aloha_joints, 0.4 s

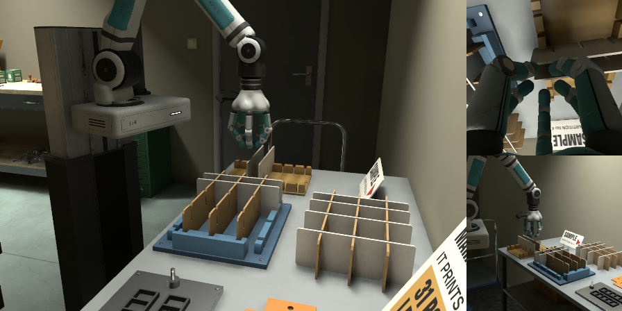R joints -17 13 126 -1 41 -26, 457 121 136, 0 -1 -100, 72 69 -1, 30, tips 0 -24 146, 22 -7 147, 13 18 146, -13 19 146, -22 -7 146. Torso joints 724. Base. Camera 1022 -809 416, -53 80 -28, 83 56 0
[-0.300, 0.232, 2.193, -0.015, 0.716, -0.453, 0.19, 0.000, -0.024, 0.146, 0.022, -0.007, 0.147, 0.013, 0.018, 0.146, -0.013, 0.019, 0.146, -0.022, -0.007, 0.146, 0.724, 0.000, 0.000, 0.000]

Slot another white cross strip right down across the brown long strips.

[-0.431, 0.244, 2.199, -0.002, 0.698, -0.017, 0.19, 0.000, -0.023, 0.146, 0.023, -0.007, 0.147, 0.013, 0.019, 0.146, -0.014, 0.019, 0.146, -0.023, -0.007, 0.146, 0.724, 0.000, 0.000, 0.000]
